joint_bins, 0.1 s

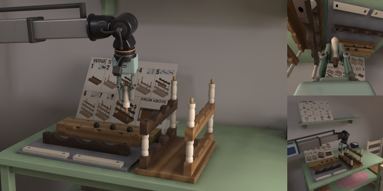R joints -3 94 171 170 12 -96 83, 837 84 1029, -5 21 -98, -98 -18 1, 20. Torso joints 707. Camera 1332 -1122 1336, -33 92 -23, 94 34 1

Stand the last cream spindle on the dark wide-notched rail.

131 129 135 135 129 127 124 1 128
